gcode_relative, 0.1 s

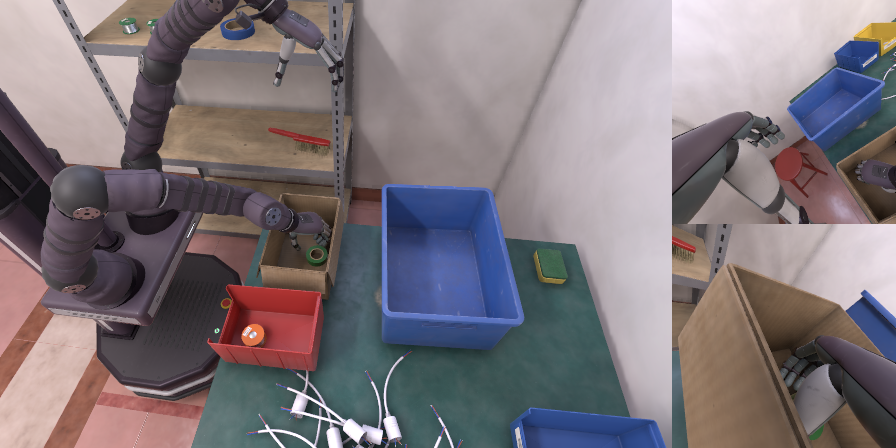R 608 47 21, 0 0 -100, 78 63 0, 46, tips 15 9 140, 21 70 140, 4 70 140, -13 71 136, -27 74 121. L 615 169 467, 0 0 -100, -100 0 0, 114, tips 15 24 137, 21 -109 141, 4 -109 140, -13 -110 136, -28 -111 118. Camera 799 -603 933, -10 62 -78, 99 13 -2

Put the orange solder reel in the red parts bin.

T1 G91 G1 X-0.4 Y-1.1 Z2.5 A0.0 B0.1 C0.8 S50.9
T1 M100 (thumb) -0.1 -6.7 -0.3
T1 M100 (index) 0.5 7.1 0.3
T1 M100 (middle) -0.5 6.7 -0.3
T1 M100 (ring) 0.0 6.5 0.0
T1 M100 (little) 0.0 6.6 0.0
T2 G91 G1 X0.0 Y0.1 Z0.0
